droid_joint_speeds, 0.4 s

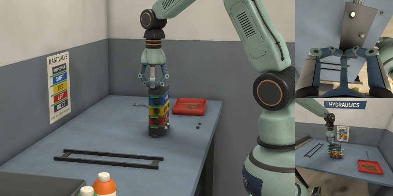R joints 52 13 102 10 59 167, 279 -358 181, 0 0 -100, -72 69 0, 7, tips 0 -12 132, 10 6 132, -10 6 132. Torso joints 199. Base. Camera 583 1232 505, -17 -96 -22, -98 17 0

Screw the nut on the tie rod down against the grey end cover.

[0.00, 0.01, -0.01, -0.02, 0.02, 0.03, 0.88, 0.000, -0.024, 0.005, 0.025, 0.017, 0.010, -0.025, 0.017, 0.010, 0.000, 0.000, 0.000, 0.000]
